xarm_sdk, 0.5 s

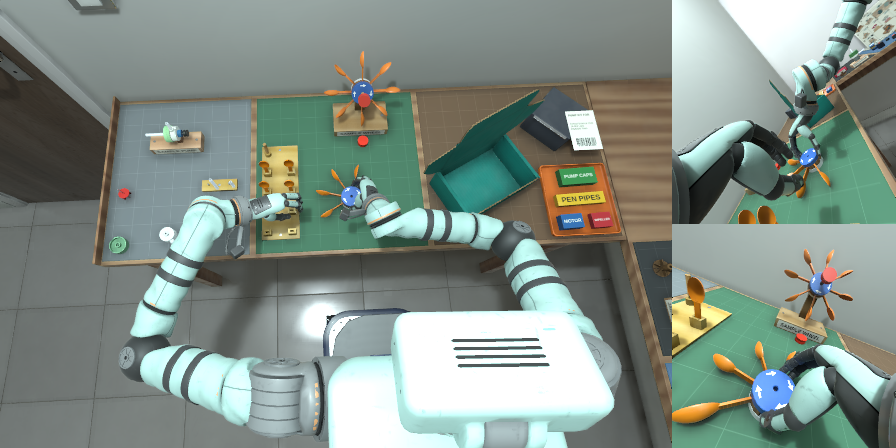R 494 86 31, 9 38 -92, 97 -24 0, 49, tips 10 9 104, 18 72 105, 4 70 106. L 427 236 132, 7 -45 -89, -42 80 -44, 22, tips 13 -22 104, 18 -57 106, 4 -57 105. Base. Camera 161 147 967, 27 -1 -96, -5 -100 0
right.set_servo_cartesian([493.6, 85.6, 30.8, -179.8, -23.2, 76.2])
right.set_gripper_position(518)
right.move_thumb(9.8, 9.2, 104.4)
right.move_index(18.1, 71.6, 105.4)
right.move_middle(3.7, 70.3, 105.6)
left.set_servo_cartesian([427.4, 236.3, 131.6, -153.9, -7.6, -156.0])
left.set_gripper_position(231)
left.move_thumb(12.7, -22.1, 104.1)
left.move_index(18.0, -56.8, 105.5)
left.move_middle(3.6, -56.6, 105.2)
base.move(0.0, 0.0, 0.0)

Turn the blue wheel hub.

right.set_servo_cartesian([493.2, 86.4, 30.1, -180.2, -22.9, 65.6])
right.set_gripper_position(534)
right.move_thumb(9.8, 7.9, 104.4)
right.move_index(18.0, 72.7, 105.4)
right.move_middle(3.7, 71.5, 105.7)
left.set_servo_cartesian([471.0, 263.6, 121.1, -157.1, -32.8, -131.9])
left.move_thumb(13.3, -22.3, 104.2)
left.move_middle(3.3, -56.9, 105.0)
base.move(-0.1, 0.1, 0.0)
